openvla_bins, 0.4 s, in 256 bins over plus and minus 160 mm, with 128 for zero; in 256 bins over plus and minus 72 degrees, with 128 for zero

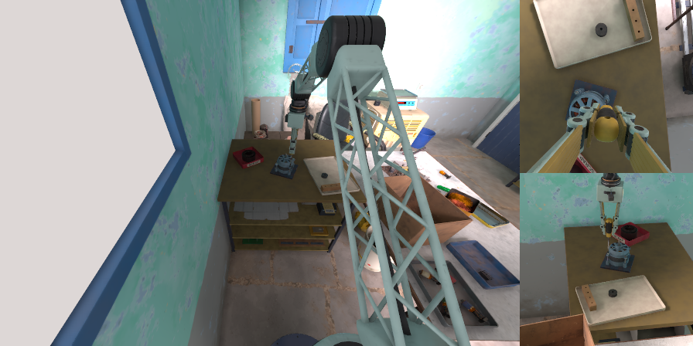R 200 -150 1107, 1 75 66, -27 63 -72, 29. Base. Camera 837, 0 -75 -66

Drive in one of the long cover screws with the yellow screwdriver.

128 128 128 128 174 169 0 128 128 128
